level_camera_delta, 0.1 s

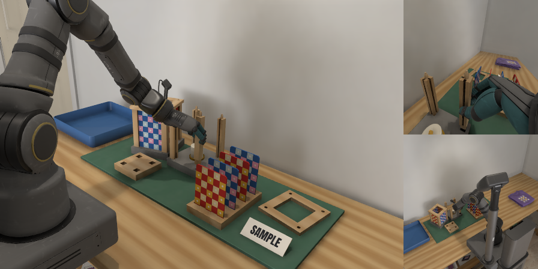R 2 422 915, 40 79 47, 76 0 -65, 14, tips 14 25 105, 17 51 106, 3 53 105. Base. Camera 559, 1 41 91, 100 -3 0

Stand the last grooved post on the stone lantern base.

R500501499501502498486t501507499i500495498m500499500 B500500500
